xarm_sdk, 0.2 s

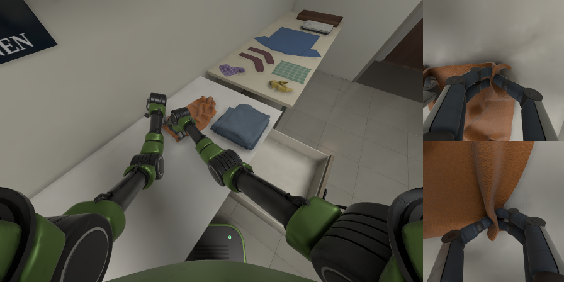R 657 201 815, 0 0 -100, -64 -76 0, 3, tips 0 -9 139, 12 12 142, -12 11 142. L 748 308 838, 0 0 -100, 80 60 0, 0, tips 0 7 141, 12 -9 144, -12 -10 145. Base. Head 0 55. Camera 108 2 1552, 57 0 -82, 0 -100 0
right.set_servo_cartesian([656.6, 201.4, 814.7, 179.9, 0.0, -40.1])
right.set_gripper_position(19)
right.move_thumb(0.0, -8.7, 139.2)
right.move_index(11.5, 11.5, 142.4)
right.move_middle(-11.5, 10.9, 142.0)
left.set_servo_cartesian([747.7, 307.8, 838.1, -179.8, 0.1, 126.6])
left.set_gripper_position(0)
left.move_thumb(0.0, 7.4, 141.3)
left.move_index(11.5, -9.0, 144.3)
left.move_middle(-11.5, -10.0, 144.8)
base.move(0.0, 0.0, 0.0)
head.move(0.0, 54.9)

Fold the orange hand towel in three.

right.set_servo_cartesian([656.3, 201.5, 812.1, 179.9, 0.0, -40.1])
right.set_gripper_position(0)
right.move_thumb(0.0, -8.7, 141.3)
right.move_index(11.5, 10.1, 143.5)
right.move_middle(-11.5, 10.5, 143.6)
left.set_servo_cartesian([747.9, 308.1, 838.5, -179.9, 0.1, 126.5])
left.move_thumb(0.0, -13.4, 129.2)
left.move_index(11.5, 8.7, 136.0)
left.move_middle(-11.5, 8.9, 135.6)
base.move(-0.1, -0.2, 0.0)
head.move(-0.1, 54.9)
